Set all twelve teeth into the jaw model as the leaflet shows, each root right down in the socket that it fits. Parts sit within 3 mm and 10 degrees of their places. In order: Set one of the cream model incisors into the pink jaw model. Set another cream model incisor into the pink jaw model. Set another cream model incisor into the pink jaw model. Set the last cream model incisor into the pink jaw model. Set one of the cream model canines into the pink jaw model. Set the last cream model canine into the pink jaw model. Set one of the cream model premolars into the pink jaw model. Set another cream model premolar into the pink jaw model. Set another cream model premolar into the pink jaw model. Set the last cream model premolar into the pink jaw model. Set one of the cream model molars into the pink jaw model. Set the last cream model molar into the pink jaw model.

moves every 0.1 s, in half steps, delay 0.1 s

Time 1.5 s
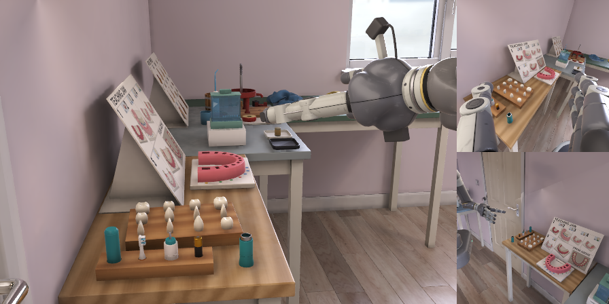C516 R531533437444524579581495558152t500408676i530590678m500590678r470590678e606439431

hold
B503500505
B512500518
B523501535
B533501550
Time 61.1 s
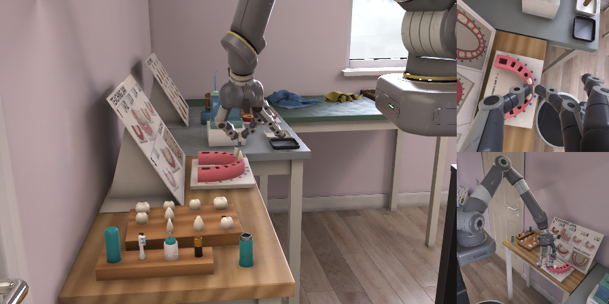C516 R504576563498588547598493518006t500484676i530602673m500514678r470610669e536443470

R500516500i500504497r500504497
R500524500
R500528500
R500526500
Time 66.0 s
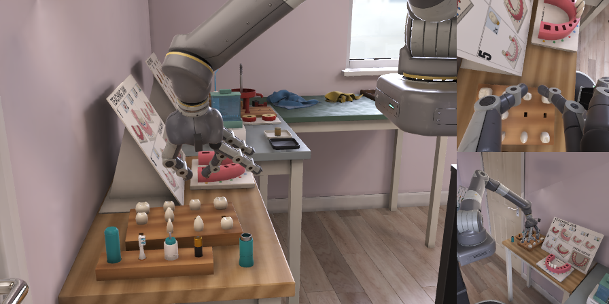C516 R478579491498588548599494515018t500478676i530622659m500520678r470625657e556467423

R464508400500502500500e500532486
R467516407e497534488
R470520423
R479518446
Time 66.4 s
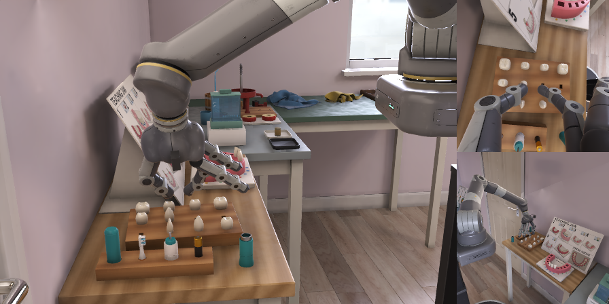C516 R470581469499588548599494514018t500478676i530622659m500520678r470625657e557475419

R488512467
R494504487
R498500498
R500500502498500500500
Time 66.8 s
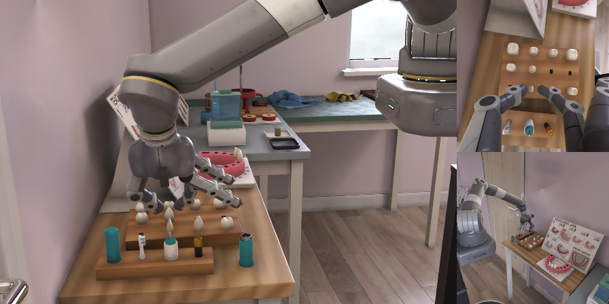C516 R467584460499588548599493514018t500478676i530622659m500520678r470625657e555479418

hold
R500500500
R500510500
R500522500
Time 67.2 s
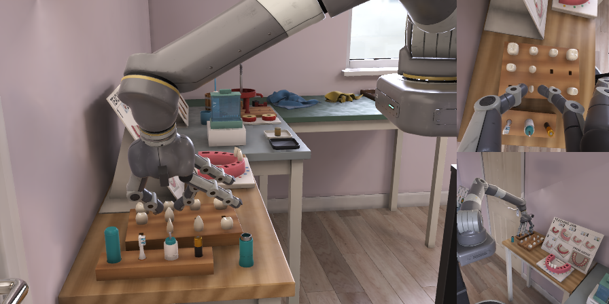C516 R467584460499588547599494514018t500478676i530622659m500520678r470625657e555479418

R500530500
R500530500
R500526500
R500520500
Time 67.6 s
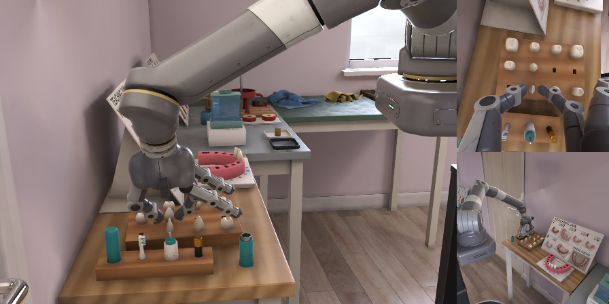C516 R467590460499588547599494514018t500478676i530622659m500520678r470625657e554483418

R500514502
R500510502
hold
hold
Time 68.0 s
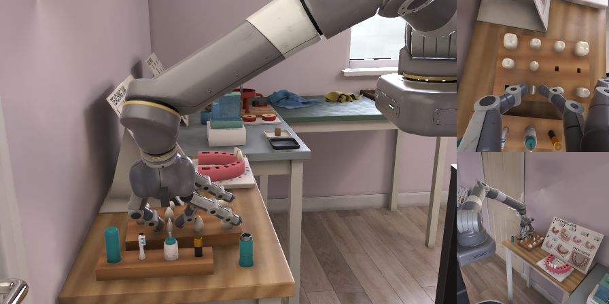C516 R467593460499588547599494514018t500478676i530622659m500520678r470625657e553485417

Rt500504500i500503498m500495500
R502500500t500505500m500494500
Rt500505500m500494500
Rt500505500m500494499
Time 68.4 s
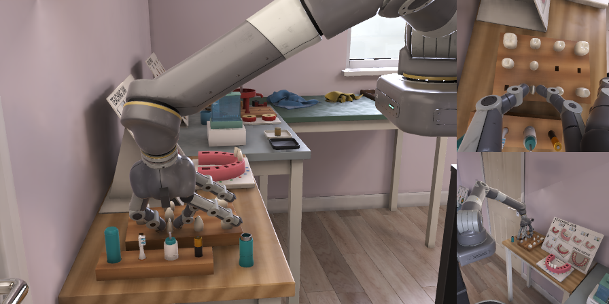C516 R467593460499588547599494514011t500481676i530624658m500515679r470625657e553485417

R500500500t500505500m500494499
Rt500501500m500497499
Rt500504498i500496503m500493497r500496503
Rt500505497i500493506m500490495r500493506
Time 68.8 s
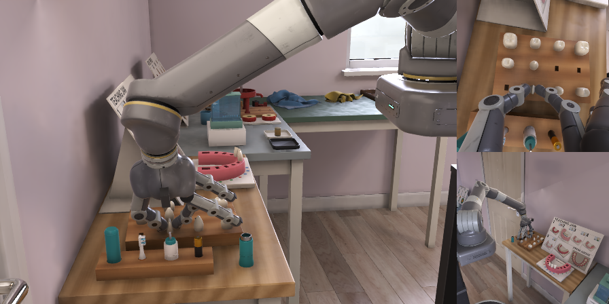C516 R467593460499588547599494514007t500483676i530624657m500513679r470624657e554485417

Ri500492506m500491496r500493506
Ri500492506m500492497r500492506
Rt500504499i500492506m500495499r500492506
Ri500494505r500492506
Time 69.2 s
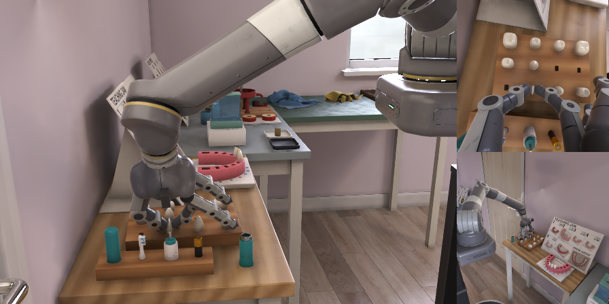C516 R467594460499588547599494514005t500484676i530615664m500512678r470615664e554485417

R500498500t500503499i500494504r500494504
R500494500i500497502r500497502
R500490500
R500484502
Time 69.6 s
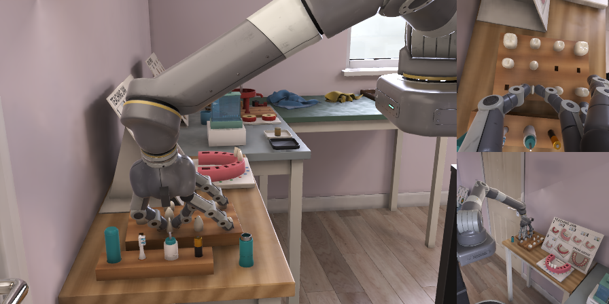C516 R467593460499588547599494514006t500483676i530609669m500513679r470609669e554485417

R500476504i500501499r500501499
R503470510500502500500
R509466521500504500500
R517464542500508500500
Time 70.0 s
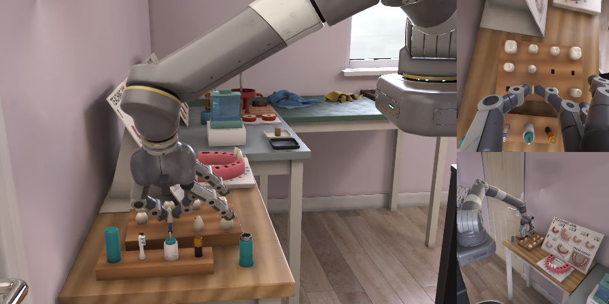C516 R467587462499588547599494513006t500483676i530610668m500513679r470609668e555481418

R524464566500512500500
R528466581500516498500
R533470591500518498500
R536476594502518500500
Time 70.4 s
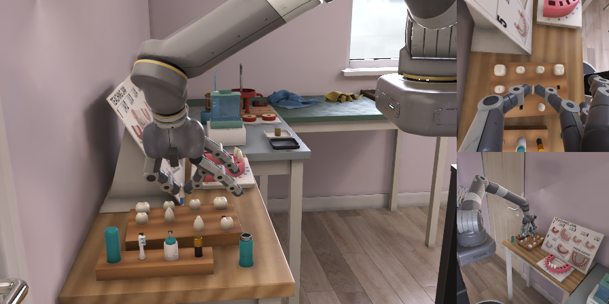C516 R473580476504588547600494503006t500483676i530610668m500513679r470610668e555474420

R535482592502518500500
R536488594502520500500
R534494595500520500500
R534498595500518500500
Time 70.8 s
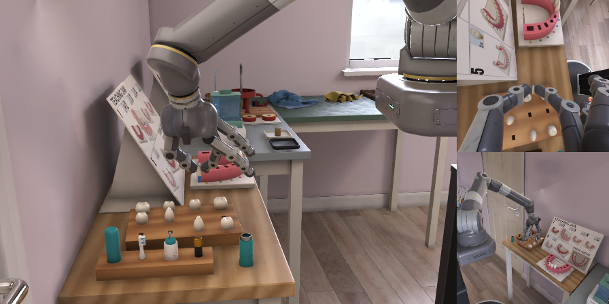C516 R481576497510588546599494489006t500483676i530610668m500513679r470610668e552469425

R536498594500518498500e466488534
R536498594502518498500e464490537
R534500595502518500500
R533500593500518500500
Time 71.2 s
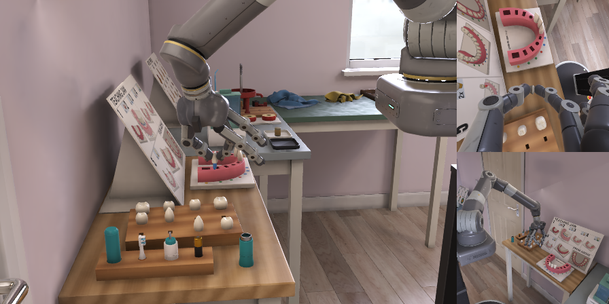C516 R489576518517588544597493476006t500483676i530610668m500513679r470610668e544466432

R535500592500518500500
R536500594500518500500
R535500592500518500500
R530498583502516500500
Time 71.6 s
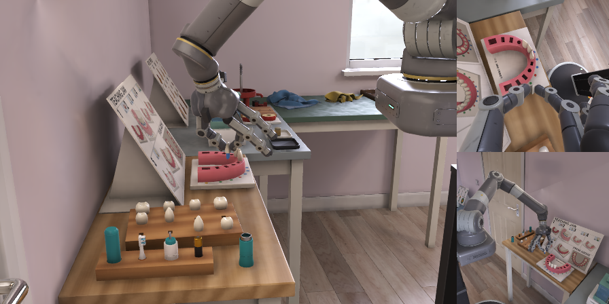C516 R497576539523588541592493462006t500483676i530610668m500513679r470610668e536466442

R527498571502512500500
R518500550500508500500
R512500531500506500500
R504498514
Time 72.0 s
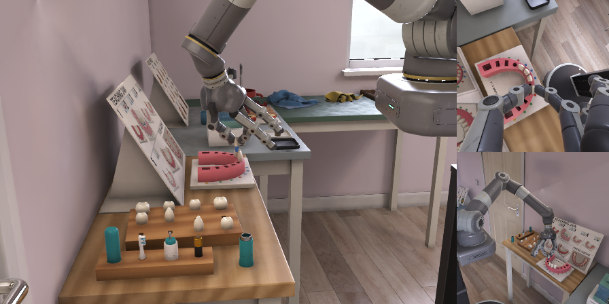C516 R502576552527588539589493454006t500483676i530610668m500513679r470610668e529467451

hold
R500500498
hold
R500502500
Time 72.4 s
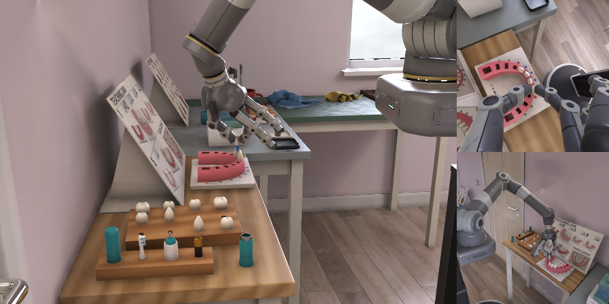C516 R502576553527588539588493454006t500483676i530610668m500513679r470610668e528467452

R500510500
R500520500500502502500
R500526500e493510505
R500528500e491510507
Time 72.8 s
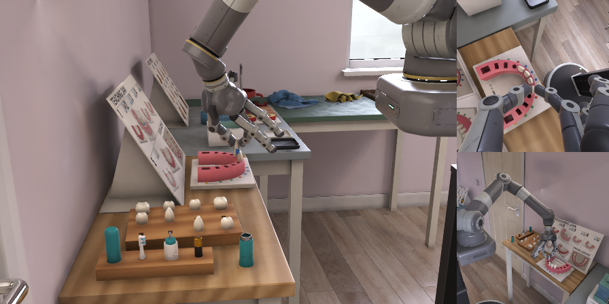C516 R502579553527588539588494453006t500483676i530610668m500513679r470610668e527468453

R500524500
R500518500
R502514500
R502512500
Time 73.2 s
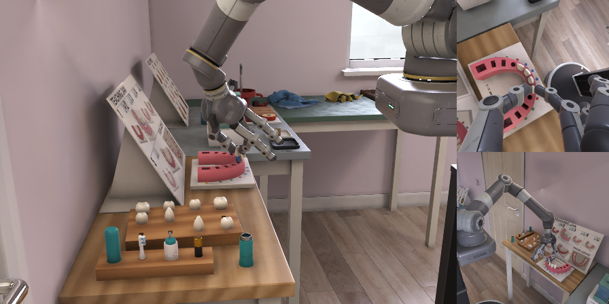C516 R502584553527588539588494453006t500483676i530610668m500513679r470610668e525470453

R500512500
R500512500
R500514500
R500514500
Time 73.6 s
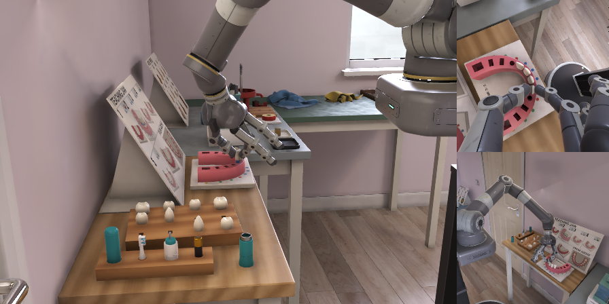C516 R502587553527588539588494453006t500483676i530610668m500513679r470610668e525472454

R500510500
R500506500
R500504500
hold
hold
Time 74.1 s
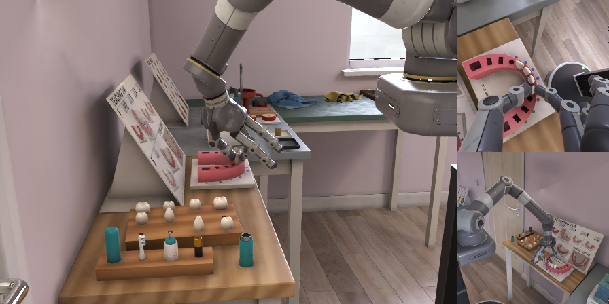C516 R502589553527588539588494453006t500483676i530610668m500513679r470610668e524474454

Rt500502500m500497499
Rt500499500m500499500
Rt500498500m500502500
Rt500497500m500503500
Rt500496500m500504500
Rt500492500i500504497m500509500r500504497
Rt500494500i500509494r500509493
Ri500510493r500511492
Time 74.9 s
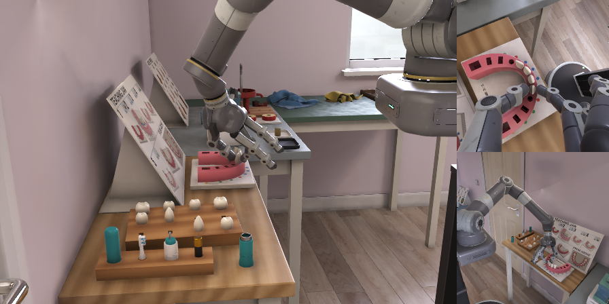C516 R502589553527588539588494453016t500479676i530611667m500518679r470610668e524474454

Rt500499500i500509493m500502499r500509494
Ri500506495r500506495
Ri500504496r500503497
R500498500i500503498r500502498
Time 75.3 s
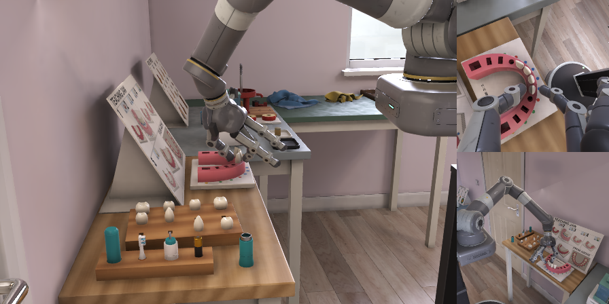C516 R502589553527588539588494453024t500475676i530622659m500523678r470622659e524474454

R500492500
R500484500r500501499
R497478494500498500500
R494472487500494500500
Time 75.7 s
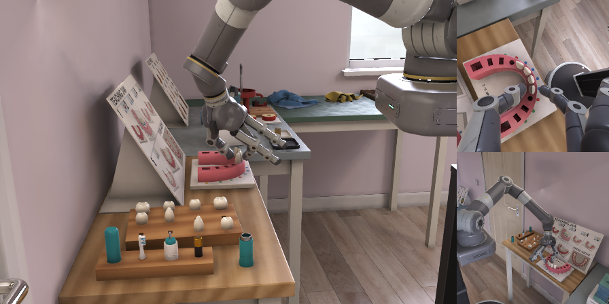C516 R502587553527588539588494453025t500475676i530625657m500523678r470624657e524473454

R486472469500490500500
R478476448500484500500
R467482429502478500500
R464486416502474500500
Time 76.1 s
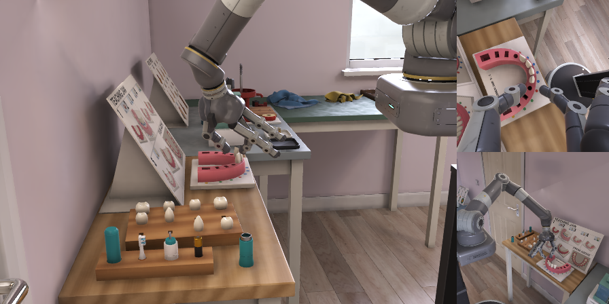C516 R499581546523588540592494460025t500475676i530624658m500523678r470624657e530468448

R461492410500472500500
R459498408500472500500e543490458
R459500410500472500500e540494463
R459500408500472500500
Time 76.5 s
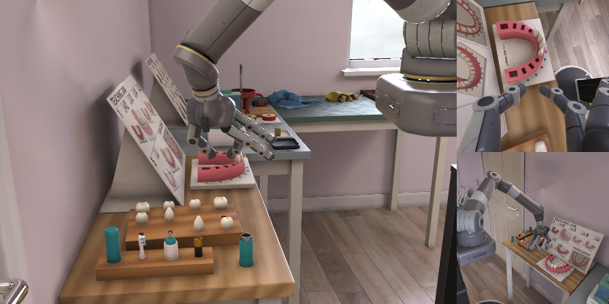C516 R490579527514588545598494480025t500475676i530624658m500523678r470624657e540466437

R461500408500472500500
R461502410500470500500
R461500412498470500500
R461500410498472500500
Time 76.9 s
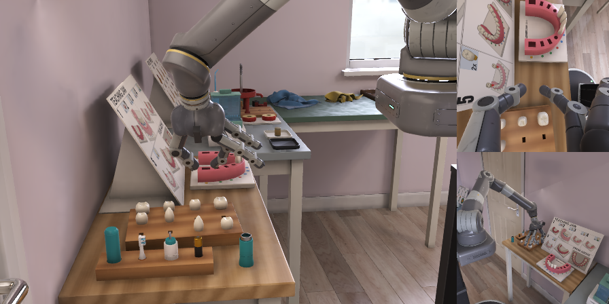C516 R481579507504588548600494502025t500475676i530624658m500523678r470624657e549466429

R459502408500472500500
R459506410500470500500
R462512416498472502500
R467518425498476502500
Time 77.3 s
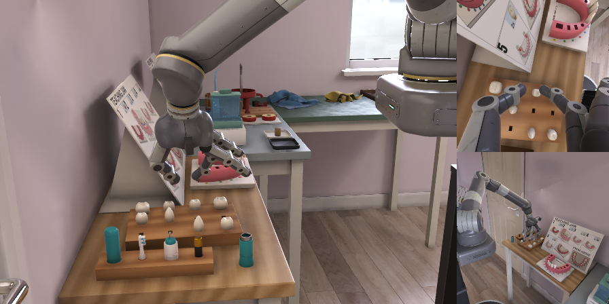C516 R472580487494588547597494524025t500475676i530624658m500523678r470624657e555468423

R475520443500482500500e503512492
R483514462500488500500
R490508481498492502500
R497502494
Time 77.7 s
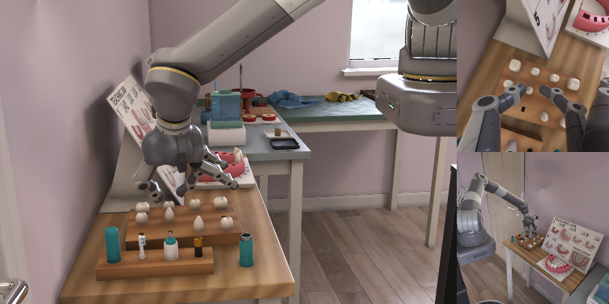C516 R466584474487588546593494537025t500475676i530624658m500523678r470624657e556471421

hold
hold
R500500500
R500506500
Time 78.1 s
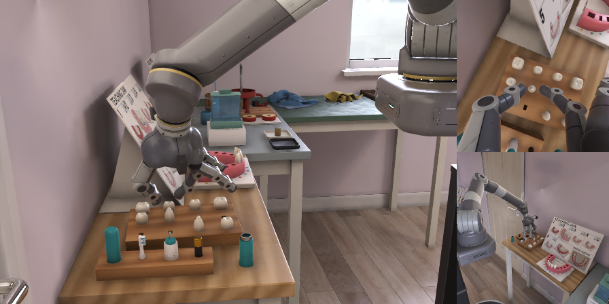C516 R465584473486588545592495539025t500475676i530624658m500523678r470624657e556470421

R500516500
R500526500
R500530500
R500530502
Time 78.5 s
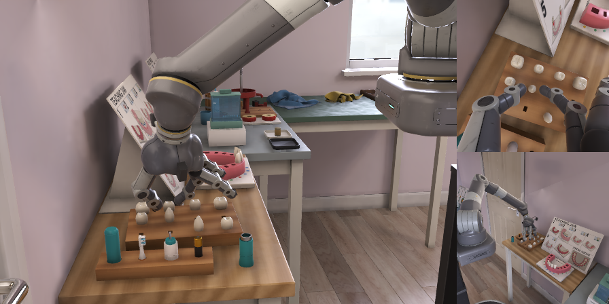C516 R465588473486588545592495539025t500475676i530624658m500523678r470624657e555472421

R500524502500500500500
R500516500
R500510500
R500506500
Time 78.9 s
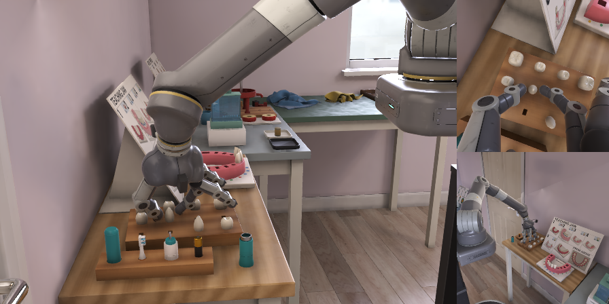C516 R465593473486588545592495539025t500475676i530624658m500523678r470624657e554476420

hold
hold
Rt500504500m500496500
Rt500505500
R502500500t500505500m500496500
